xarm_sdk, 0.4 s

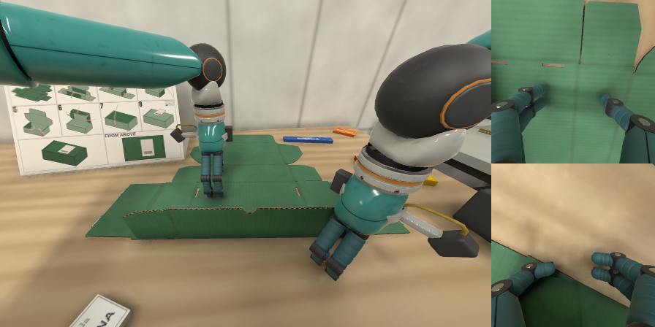R 342 -154 8, 0 1 -100, -59 81 1, 48, tips 0 -33 130, 12 32 131, -12 32 131. L 515 69 19, -1 0 -100, 100 1 -1, 80, tips 0 49 146, 12 -48 147, -12 -48 147. Base. Head 0 33. Camera 195 0 270, 84 0 -54, 0 -100 0
right.set_servo_cartesian([341.5, -153.8, 8.1, 179.7, 0.2, -143.7])
right.set_gripper_position(322)
right.move_thumb(0.0, -32.9, 129.6)
right.move_index(11.5, 31.9, 130.6)
right.move_middle(-11.5, 32.1, 130.8)
left.set_servo_cartesian([514.9, 68.8, 18.9, -179.3, 0.1, 90.5])
left.set_gripper_position(542)
left.move_thumb(0.0, 49.4, 145.6)
left.move_index(11.5, -48.2, 146.7)
left.move_middle(-11.5, -48.1, 146.8)
base.move(0.0, 0.0, 0.0)
head.move(0.0, 33.0)

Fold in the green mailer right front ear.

right.set_servo_cartesian([372.4, -152.4, 7.6, 179.4, -0.1, -132.0])
right.set_gripper_position(326)
right.move_thumb(0.0, -32.8, 129.9)
right.move_index(11.5, 31.9, 131.2)
right.move_middle(-11.5, 32.1, 131.6)
left.set_servo_cartesian([512.0, 70.7, 0.0, -179.6, -0.1, 90.3])
left.set_gripper_position(444)
left.move_thumb(0.0, 42.5, 146.3)
left.move_index(11.5, -44.6, 148.1)
left.move_middle(-11.5, -41.5, 147.6)
